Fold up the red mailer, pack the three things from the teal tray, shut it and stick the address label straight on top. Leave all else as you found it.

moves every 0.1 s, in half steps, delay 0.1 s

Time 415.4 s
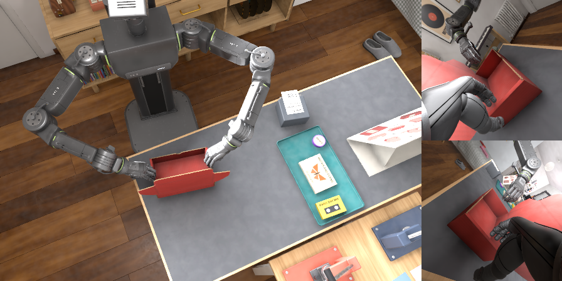C569 R438839341512597477598493520064t512501604i518577605m503577605r490578602l477578591e346800379 L509839359501597475595507530028t512481604i517441606m503441605r489440602l477439592e552788445

R499500503
R497500503
R495500504 L501498502
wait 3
R501506504 L499508503
R501514504 L501514502
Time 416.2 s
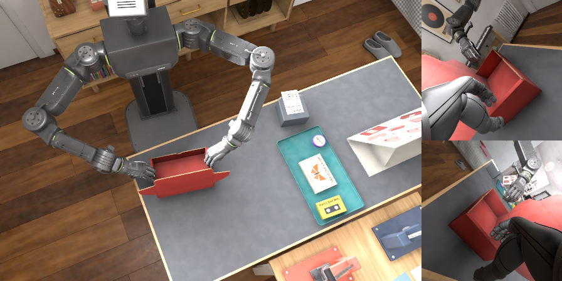C569 R438839341512597477598493520064t512501604i518577605m503577605r490578602l477578591e345800379 L510839359501597475595507530028t512481604i517441606m503441605r489440602l477439592e552788445

R501518504 L501520502
R499518503 L501518502
R499518503 L499518503
R498516501 L499516503e497504493
R498514501 L499518503i501499500e497504493
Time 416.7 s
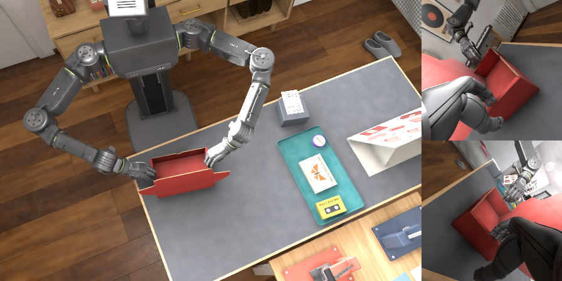C569 R438843341512597477598493520064t512501604i517578605m503577605r490578602l477578591e345801379 L510842359501597475595507530028t512481604i517441605m503441605r489440602l477439592e552790445

R500518500 L501522502e497506493
R500520500 L501524502e498508494
R500522500m501499500 L501526502e496506495
R501524497i502498501 L501528502i502498501
R501526497i502497501 L503530501
